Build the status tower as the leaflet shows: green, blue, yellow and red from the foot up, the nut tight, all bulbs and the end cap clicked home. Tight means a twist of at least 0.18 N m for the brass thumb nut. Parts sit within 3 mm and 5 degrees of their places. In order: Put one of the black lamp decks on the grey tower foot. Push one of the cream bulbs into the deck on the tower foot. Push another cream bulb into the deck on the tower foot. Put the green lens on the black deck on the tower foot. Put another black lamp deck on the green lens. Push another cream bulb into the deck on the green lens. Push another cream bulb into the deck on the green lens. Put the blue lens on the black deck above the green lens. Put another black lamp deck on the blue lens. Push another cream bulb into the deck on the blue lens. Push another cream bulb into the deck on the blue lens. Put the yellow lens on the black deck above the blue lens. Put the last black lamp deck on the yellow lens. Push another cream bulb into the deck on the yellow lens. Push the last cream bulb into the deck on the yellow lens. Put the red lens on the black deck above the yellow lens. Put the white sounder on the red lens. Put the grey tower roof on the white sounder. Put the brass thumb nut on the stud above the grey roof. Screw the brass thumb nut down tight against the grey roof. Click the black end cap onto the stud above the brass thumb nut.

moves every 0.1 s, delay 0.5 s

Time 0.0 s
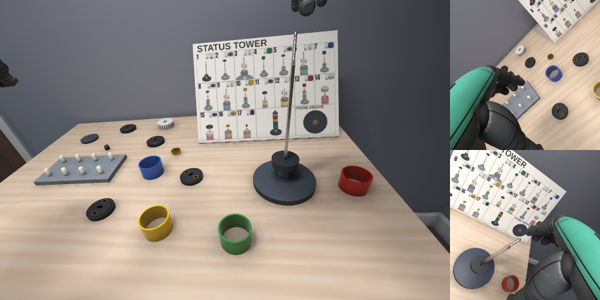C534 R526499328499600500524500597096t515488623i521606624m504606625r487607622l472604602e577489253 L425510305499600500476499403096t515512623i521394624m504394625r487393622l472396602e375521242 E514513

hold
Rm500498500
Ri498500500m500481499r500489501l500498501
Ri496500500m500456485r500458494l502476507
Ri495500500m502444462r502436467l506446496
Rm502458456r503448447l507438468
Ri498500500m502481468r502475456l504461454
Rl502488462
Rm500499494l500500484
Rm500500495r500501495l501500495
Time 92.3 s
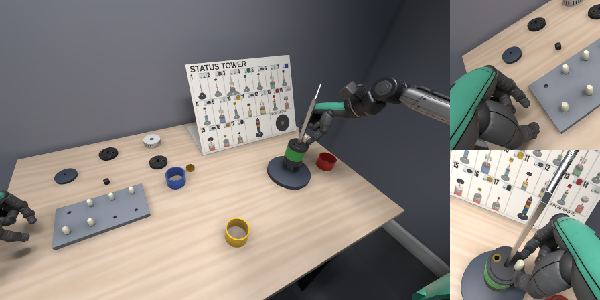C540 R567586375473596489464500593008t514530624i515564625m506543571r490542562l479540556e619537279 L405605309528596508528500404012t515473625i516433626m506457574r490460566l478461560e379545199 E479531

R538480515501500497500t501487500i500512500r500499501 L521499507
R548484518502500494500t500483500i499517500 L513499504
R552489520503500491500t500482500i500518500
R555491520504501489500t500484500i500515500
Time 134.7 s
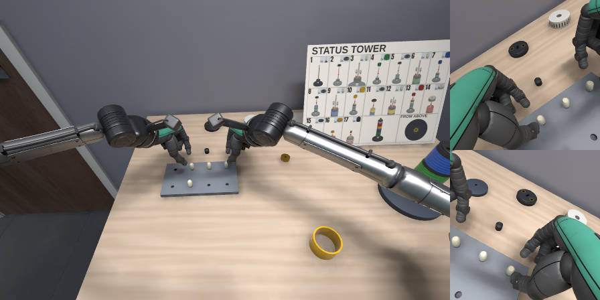C545 R500605352471596497489500599013t515527624i515566625m506543575r490540566l479539559e584562276 L469604350529596496485500401013t515473625i515434626m506456574r490460566l479461560e386545274 E510535

hold
hold
hold
hold
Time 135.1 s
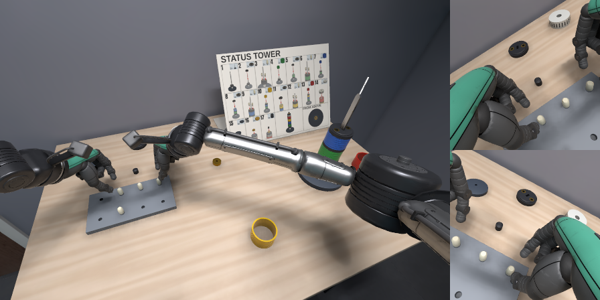C543 R457606343474596487455500589013t515527624i515566625m506543575r490540566l479539559e562563301 L428604331528596506521500402013t515473625i515434626m506456574r490460566l479461560e377546230 E489533

hold
L495500498
R501499499 L488499496
L479499493
R502499499 L474499492
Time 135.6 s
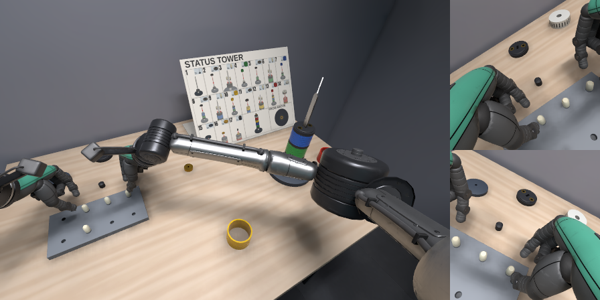C542 R446606338475596484446500584013t515527624i515566625m506543575r490540566l479539559e554563307 L419605323528596509530500405013t515473625i515434626m506456574r490460566l479461560e378546218 E484532

L476500492
L483500494
L491500497
L497499499
hold
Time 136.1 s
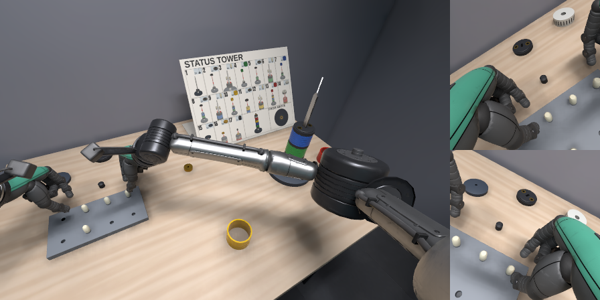C542 R446606338475596484446500584013t515527624i515566625m506543575r490540566l479539559e555563307 L414604322528596509530500405013t515473625i515434626m506456574r490460566l479461560e377545215 E484532

L500499500
hold
hold
hold
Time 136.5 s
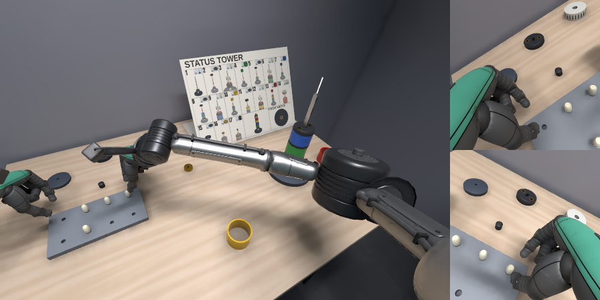C542 R446606338475596484446500584013t515527624i515566625m506543575r490540566l479539559e555563307 L407605319528596509530500405013t515473625i515434626m506456574r490460566l479461560e377543211 E484532

R499499499
hold
hold
R500500500
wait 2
R500503499 L499500499
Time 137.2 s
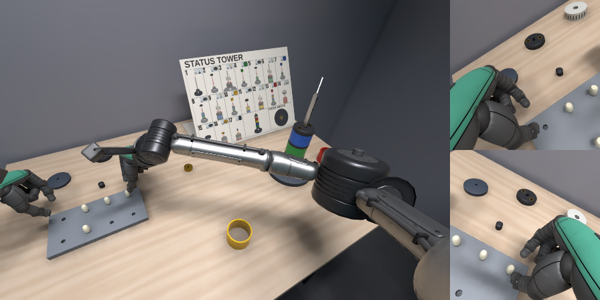C542 R446606338475596484446500584013t515527624i515566625m506543575r490540566l479539559e555563307 L407605319528596509530500405013t515473625i515434626m506456574r490460566l479461560e377543211 E484532

R499508498
R498514498
R497517498t500502500i500497500
R497516498t500504500i500495500
R498512498t500504500
R499505499t499504500i500495500
Rt499504500i500495500
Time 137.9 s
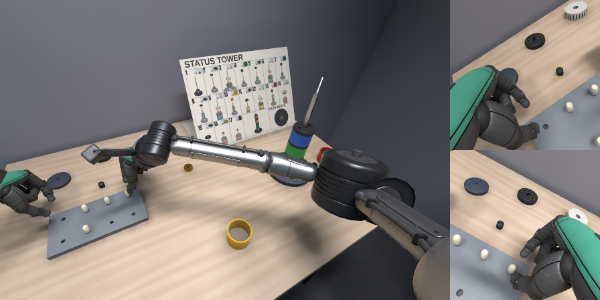C542 R446608338476596484446500584013t515527624i515566625m506543575r490540566l479539559e555564306 L407605319528596509530500405013t515473625i515434626m506456574r490460566l479461560e377543211 E484532

Rt500504500i501495500
Rt500504500i501495500
Rt500501500i500498500
Rt501504499i501494498m500500498r500501499
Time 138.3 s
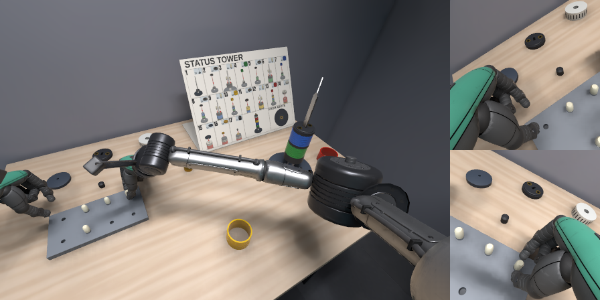C542 R445614337476596484446500584008t515530624i515562625m506543575r490540566l479539559e553566305 L407605319528596509530500405013t515473625i515434626m506456574r490460566l479461560e377543211 E484532

Rt501507498i501492497m500500497r500500497l500500498
Rm500500497l501500497
Rt501509498i501492498m500500497r500500497
Rm500500497r500500497l501501497
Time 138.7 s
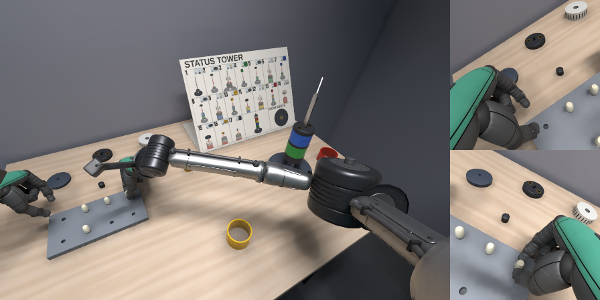C542 R445614337475596484446500584002t515534625i516558626m506543575r490540566l479539559e553567305 L406605319528596509530500405013t515473625i515434626m506456574r490460566l479461560e377543211 E484532

Rm500500497r500500497
R500497500
R500492500t500507498m500500497r500501497l500501498
R502483501
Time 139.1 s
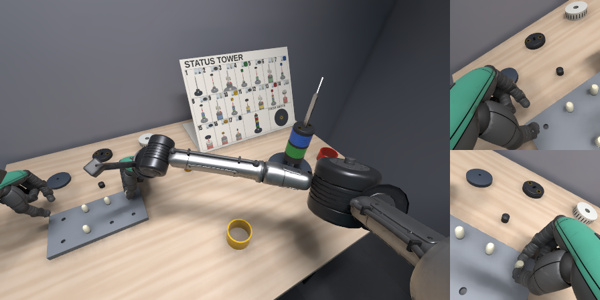C542 R445614337475596484446500584001t515534624i516557626m506544572r490540564l479539558e553567305 L406605319528596509530500405013t515473625i515434626m506456574r490460566l479461560e377543211 E484532

R506473503
R515468509m500500497r499501499l500501499 L501499500
R526469515500501500500e523484507
R536471521e531483505
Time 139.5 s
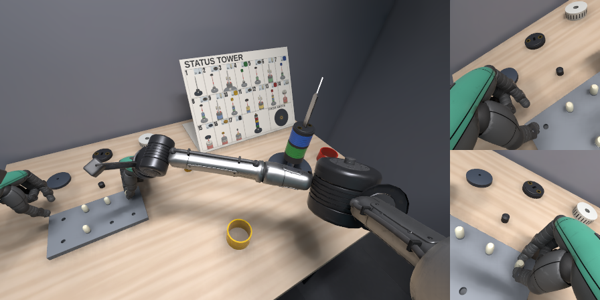C542 R445614337476596484446500584001t515535625i516557626m506544569r490540561l479540555e553567305 L406605319528596509530500405013t515473625i515434626m506456574r490460566l479461560e377543211 E484532

R543474525500502500500e535485502
R547474527e536486499
R548476527499502500500e535486498
R547475528
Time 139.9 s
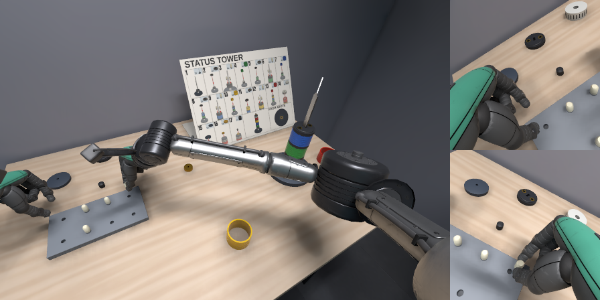C542 R447605338475596484446500584001t515535625i516557626m506544566r490541558l479541553e556563307 L407605319528596509530500405013t515473625i515434626m506456574r490460566l479461560e377543211 E484532

R547475528500502499500
R547474528
R547474528500502500500
R547475528
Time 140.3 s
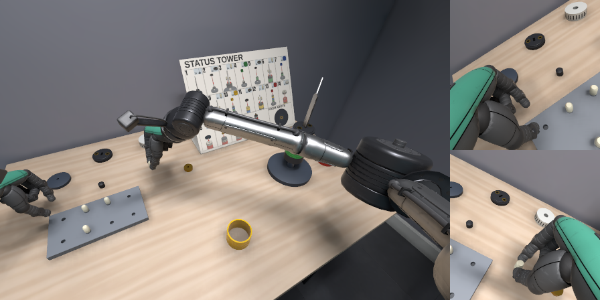C542 R463594348475596485449499586001t515535625i516557626m506544564r490541558l478541552e569557308 L407605319528596509530500405013t515473625i515434626m506456574r490460566l479461560e377543211 E484532

R547476528500502500500
R547475527500502499500e517486494
R547475528500502499500e515485495
R547474528500502500500
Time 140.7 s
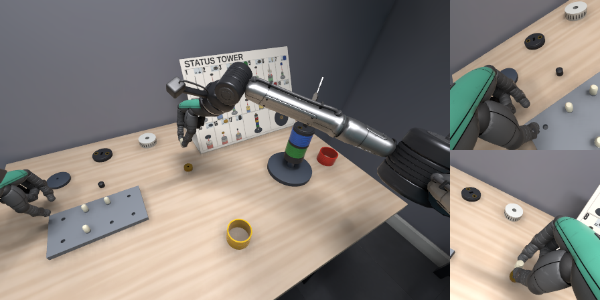C542 R482584358475596486451500587001t515535625i516557626m506544564r490541558l478541552e582552306 L407604319528596509530500405013t515473625i515434626m506456574r490460566l479461560e377543211 E484532

R547476528500502500500
R547474528500502500500
R547475527500502499500
R547476526500502499500
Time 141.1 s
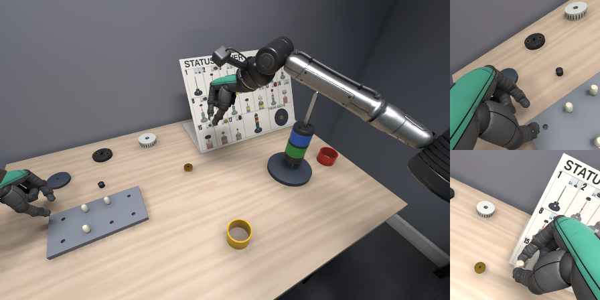C542 R501574369474596486453500588001t515535625i516557626m506544564r490541558l478541552e590547303 L407604319528596509530500405013t515473625i515434626m506456574r490460566l479461560e377543211 E484532

R547478523500502499500
R548484515500502500500
R548493503500502500500e517494489
R550505490e529499479
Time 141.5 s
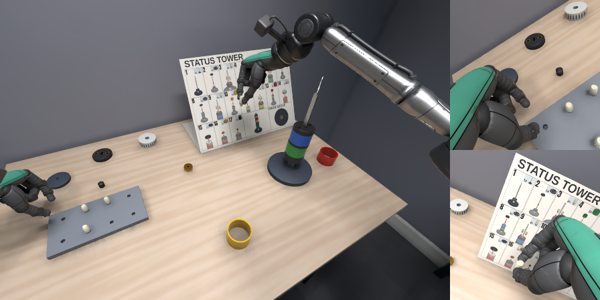C542 R520564381473595487455500589001t515535625i516557626m506544564r490541558l478541552e594543302 L407604319528596509530500405013t515473625i515434626m506456574r490460566l479461560e377543211 E484532

R550512479500502500500
R550517473500502500500
R548518472500502500500
R539518473
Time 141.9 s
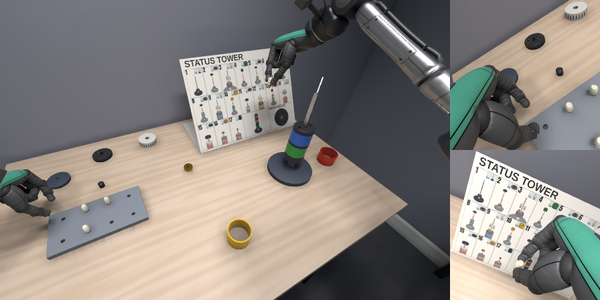C542 R539555389473596487457500590001t515535625i516557626m506544564r490541558l478541552e594539302 L407604319528596509530500405013t515473625i515434626m506456574r490460566l479461560e377543211 E484532

R525518475499501500500
R508516479
R496513486
R492508492
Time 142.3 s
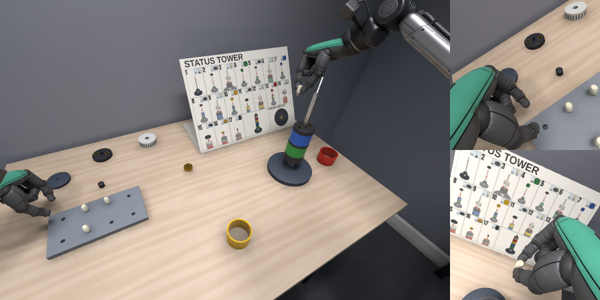C542 R559559383473596489460500592001t515535625i516557626m506544564r490541558l478541552e608539291 L407604319528596509530500405013t515473625i515434626m506456574r490460566l479461560e377543211 E484532

R495504497
hold
hold
hold
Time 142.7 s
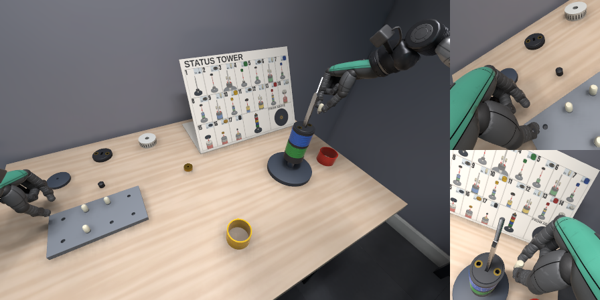C542 R570566373473596489461500592001t515535625i516557626m506544564r490541558l478541552e618538278 L407604319528596509530500405013t515473625i515434626m506456574r490460566l479461560e376543211 E484532

R497501499
R495503498
R494505497
R494505497
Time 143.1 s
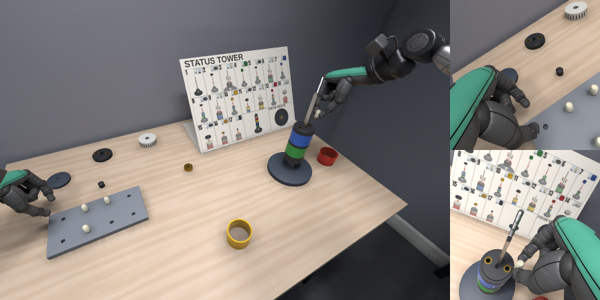C542 R568568371473596488461500592001t515535625i516557626m506544564r490541558l478541552e619537277 L407604319528596509530500405013t515473625i515434626m506456574r490460566l479461560e377543211 E484532

R496505498
R498505500
R499506500
R499506500
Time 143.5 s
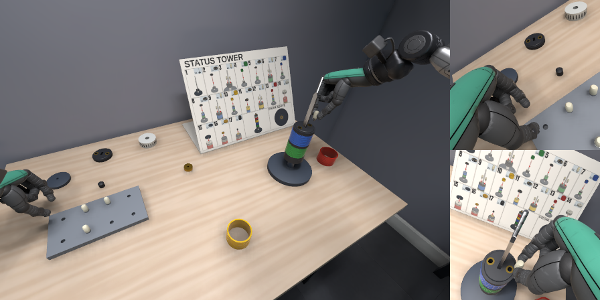C542 R567569371473596488461500592001t515535625i516557626m506544564r490541558l478541552e619538277 L407604319528596509530500405013t515473625i515434626m506456574r490460566l479461560e377543211 E484532

R500505499
R501504500
R501504500
hold
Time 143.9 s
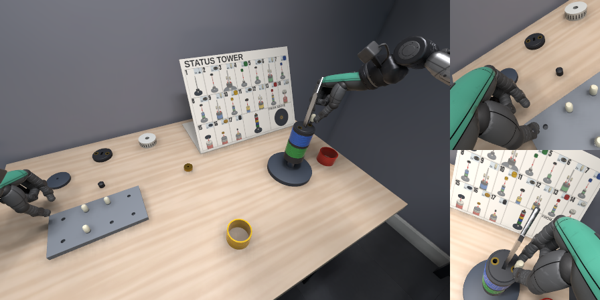C542 R565571370473596488461500592001t515535625i516557626m506544564r490541558l478541552e619538276 L407604319528596509530500405013t515473625i515434626m506456574r490460566l479461560e377543211 E484532

hold
R500500500
R500498500
hold
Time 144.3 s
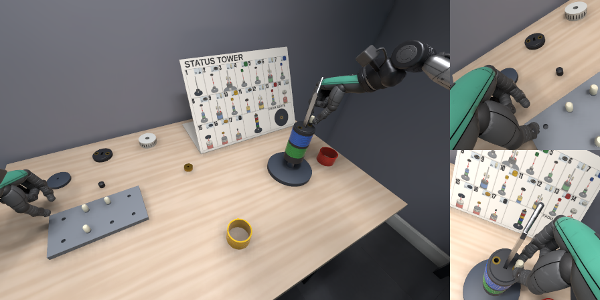C542 R565572370473596489461500592001t515535625i516557626m506544564r490541558l478541552e619538277 L407604319528596509530500405013t515473625i515434626m506456574r490460566l479461560e377543211 E484532

R500500500t501506498m500501500r500501499
R500502500t501505499i501495498m500500501r500501500l500499501
R500503499m500500502r500500501
R501503500m500500503r500500502l500499502
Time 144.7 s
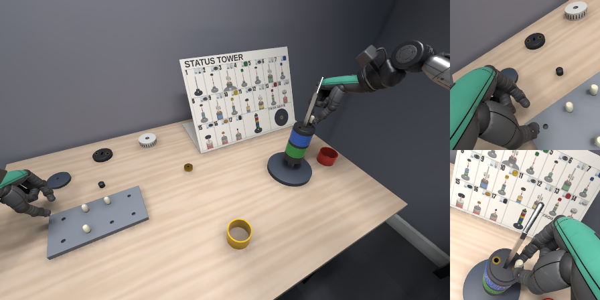C542 R565572370473596488461500592001t515535625i516557626m506544564r490541558l478541552e619538276 L407604319528596509530500405013t515473625i515434626m506456574r490460566l479461560e377543211 E484532

R501503500m500500502
hold
R500500500i500495499
hold
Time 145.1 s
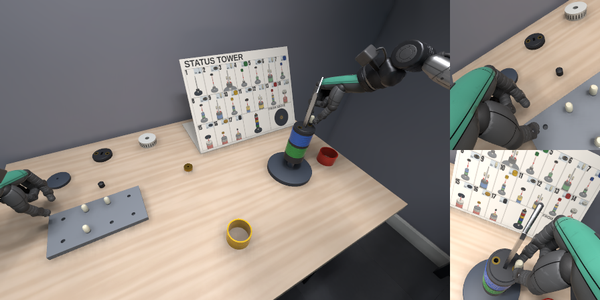C542 R565572370473596489461500592002t515534625i516556626m506544565r490542558l478541553e619538277 L407604319528596509530500405013t515473625i515434626m506456574r490460566l479461560e377543211 E484532

Rm500500501r500499501
R499498500t501504499i501496499
R499497500
hold
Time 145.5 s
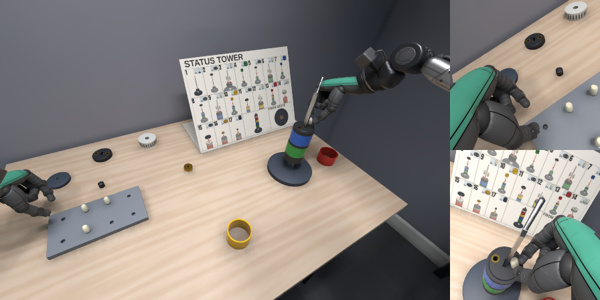C542 R565573370473596488461500592000t515536624i516554625m506544567r490542560l478540554e619538276 L407604319528596509530500405013t515473625i515434626m506456574r490460566l479461560e376543211 E484532

hold
hold
R499500500t501504499i500496499l501500500
R498500502t501505499i500495499m500500499r500501499
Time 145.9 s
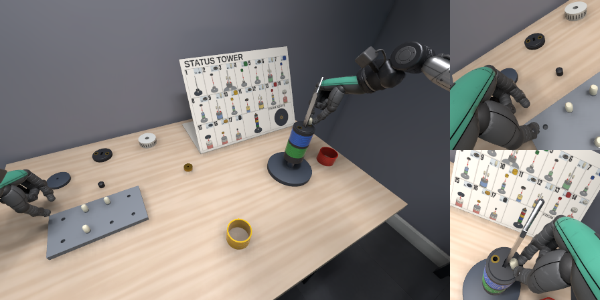C542 R565573370473596488461500592000t515537624i516553625m506544568r490541560l478540554e619538276 L407604319528596509530500405013t515473625i515434626m506456574r490460566l479461560e377543211 E484532

Rt502506498i501494498l501500499
Rt502507498i501493498m500500498r500501498
Rm500500498l500501498
Rm500500498r500501498
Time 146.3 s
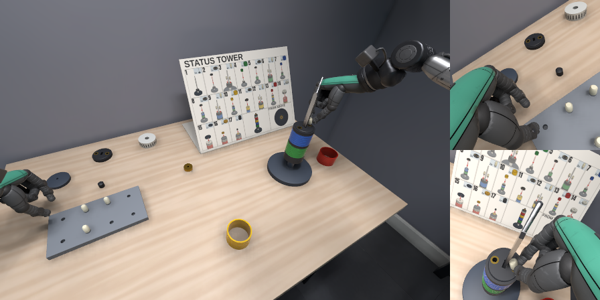C542 R565573370473596488461500592000t515538624i517553625m506544568r490541561l478540554e619538276 L407604319528596509530500405013t515473625i515434626m506456574r490460566l479461560e376543211 E484532

hold
R500500498t502506498m500500499
R500500497
R501500497
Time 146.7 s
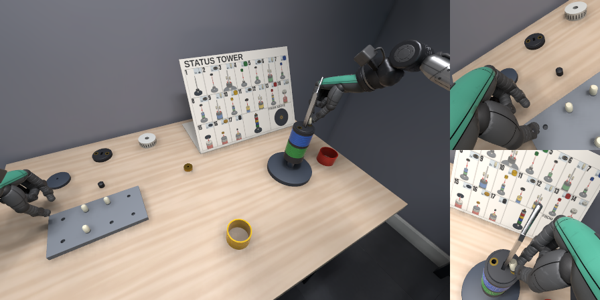C542 R565573371473596488461500592000t514539624i517551625m506544567r490542559l479540554e618538277 L407604319528596509530500405013t515473625i515434626m506456574r490460566l479461560e376543211 E484532

hold
hold
R499500499
hold
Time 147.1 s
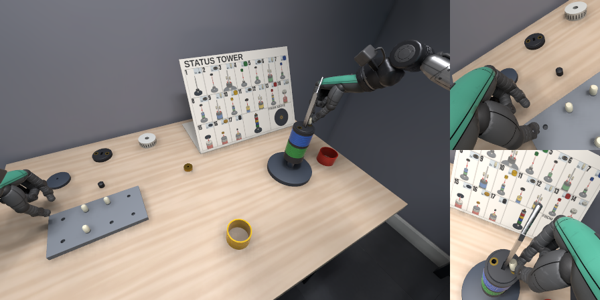C542 R565573371473596489461500592000t514539624i517551625m507544565r490543558l478541552e618538277 L407604319528596509530500405013t515473625i515434626m506456574r490460566l479461560e376543211 E484532

hold
R499498499
R499496499
R499498499
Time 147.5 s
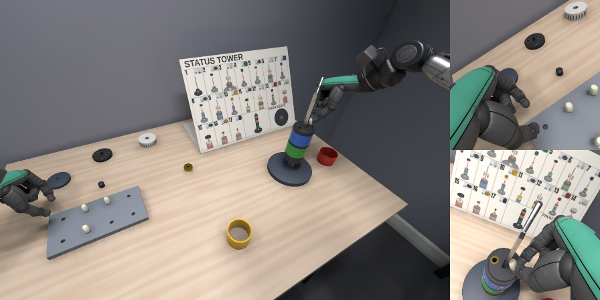C542 R565573370473596488461500592000t514540623i517551625m507544565r490543558l478541552e619538276 L407604319528596509530500405013t515473625i515434626m506456574r490460566l479461560e377543211 E484532

R499501499
R499504499t502503499i501496498
R499504499t502504499m500500501r500499501l500500501
R499504499t502505499i501495498
R499503499500500500500i501494498
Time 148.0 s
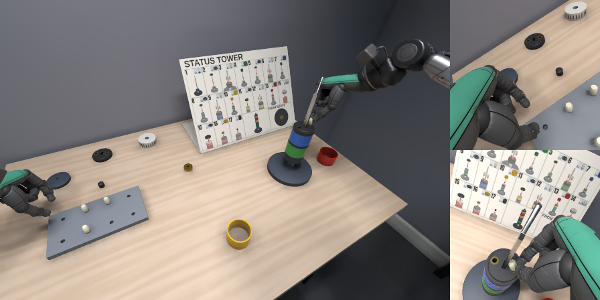C542 R565572370473596488461500592000t514540623i517551625m507544565r490543558l478541552e619538276 L407604319528596509530500405013t515473625i515434626m506456574r490460566l479461560e376543211 E484532

Rm500500499r500501499l501500499
hold
hold
R499500500
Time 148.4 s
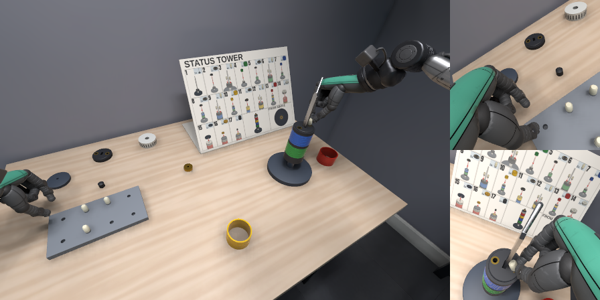C542 R565573370473596489461500592000t514540623i517551625m507544565r490542558l478541553e619538276 L407604319528596509530500405013t515473625i515434626m506456574r490460566l479461560e376543211 E484532

R499498499
hold
R499500498
R499502499
R499503499
R498503499
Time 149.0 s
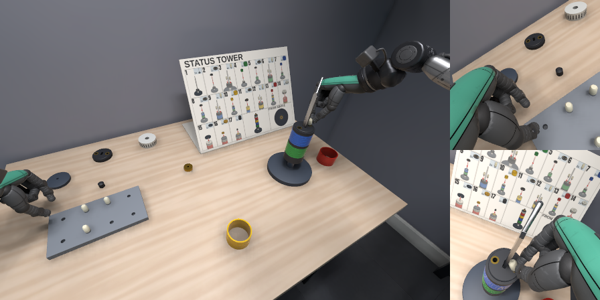C542 R565572370473596489462500592000t514540624i517551625m507544565r490543558l479541552e619538276 L407604319528596509530500405013t515473625i515434626m506456574r490460566l479461560e376543211 E484532

hold
R499503499
hold
hold
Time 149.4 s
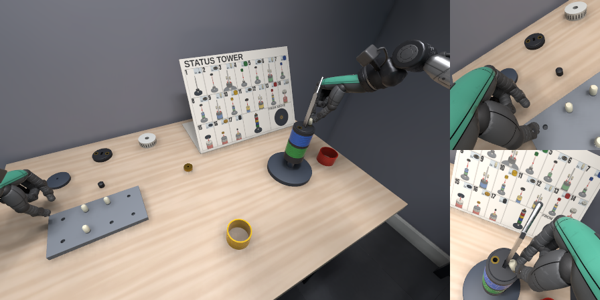C542 R565572370473596489462500592000t514540624i517551625m507544565r490543558l479541552e619538276 L407604319528596509530500405013t515473625i515434626m506456574r490460566l479461560e376543211 E484532

R498500499
R498498499
R498497500
R498497500
R499499500
R499502500
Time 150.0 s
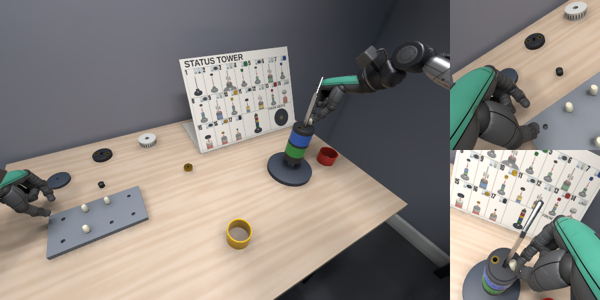C542 R565573370473596489462500592000t514540624i517551625m507544565r490543558l479541552e619538276 L407604319528596509530500405013t515473625i515434626m506456574r490460566l479461560e377543211 E484532

R499504500
R499504500
R499504500
hold
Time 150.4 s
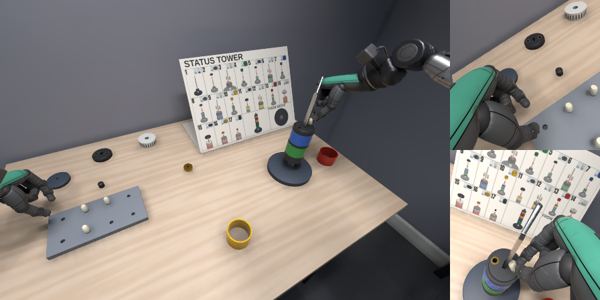C542 R565572370473596489461500592000t514540624i517551625m507544565r490543558l479541552e619538276 L407604319528596509530500405013t515473625i515434626m506456574r490460566l479461560e376543211 E484532

hold
hold
R499500499
R499498499
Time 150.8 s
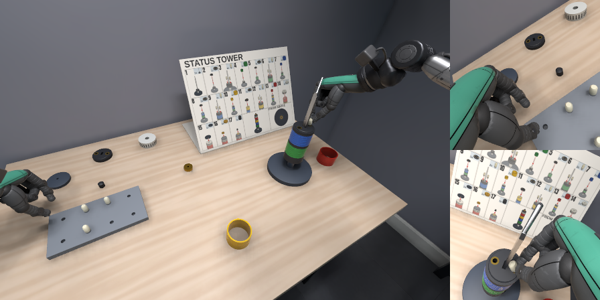C542 R565572370473596489461500592000t514540624i517551625m507544565r490543558l479541552e619538277 L407604319528596509530500405013t515473625i515434626m506456574r490460566l479461560e376543211 E484532

R499497499
R498497498
R498499498
R499501498
R499503499t502505498
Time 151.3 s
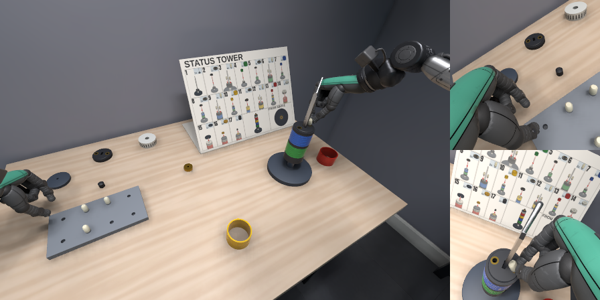C542 R565573370473596489461500592000t514540624i517551625m507544565r490543558l479541552e619538277 L407604319528596509530500405013t515473625i515434626m506456574r490460566l479461560e376543211 E484532

R499504499
R499504499
hold
hold
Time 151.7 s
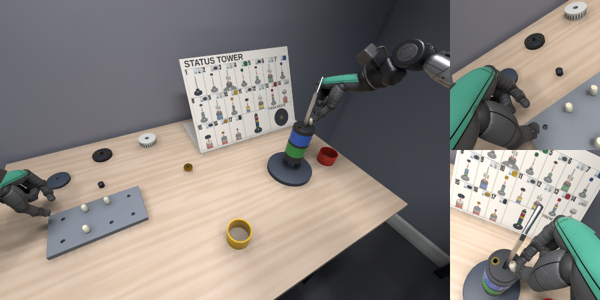C542 R565572370473596489462500592000t513540624i517551625m507544565r490543558l479541552e619538276 L407604319528596509530500405013t515473625i515434626m506456574r490460566l479461560e376543211 E484532

R499501499
R499499499
R500497499
R501497499
